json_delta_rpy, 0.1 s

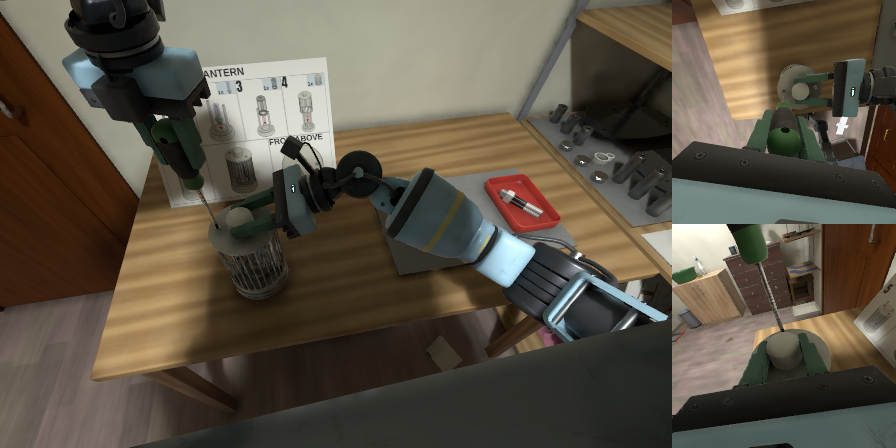R 511 74 946, 2 95 -31, 100 -3 -1, 40. L 508 112 1090, 3 1 -100, -37 -93 -2, 32. Base. Head -12 52. Camera 172 -16 1338, 60 -13 -79, -21 -98 0

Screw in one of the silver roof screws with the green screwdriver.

{"right": {"grip": 0.01}, "left": {"position": {"x": 0.1, "y": 0.8, "z": 0.0}, "rotation": {"roll": 0.0, "pitch": 0.0, "yaw": -11.7}, "grip": 0.00}}
